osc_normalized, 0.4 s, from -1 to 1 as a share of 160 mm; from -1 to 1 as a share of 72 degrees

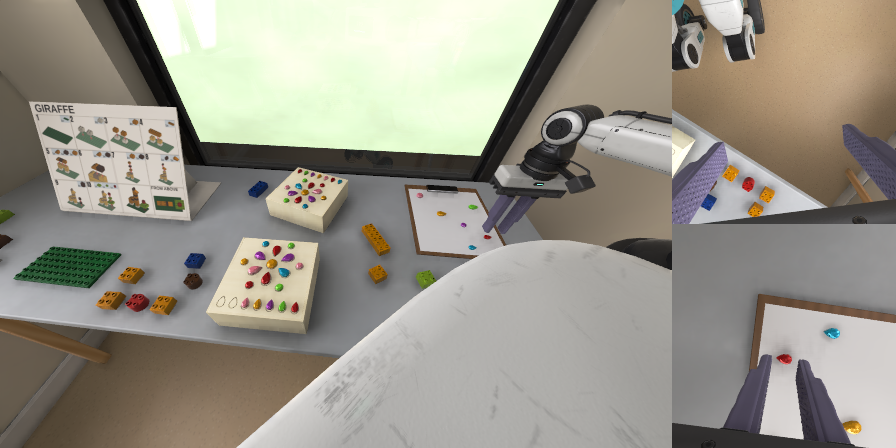R 200 -617 48, 0 0 -100, 68 73 0, 28. L 344 290 298, 0 0 -100, 0 100 0, 128. Base. Head -37 46. Camera 134 -49 469, 55 -42 -72, -61 -80 0

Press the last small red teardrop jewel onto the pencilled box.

[0.000, -0.001, -0.085, 0.000, 0.000, 0.000, 0.56, 0.000, 0.000, 0.000, 0.000, 0.000, 0.000, -1.00, 0.000, 0.000, 0.000, 0.000, 0.000]
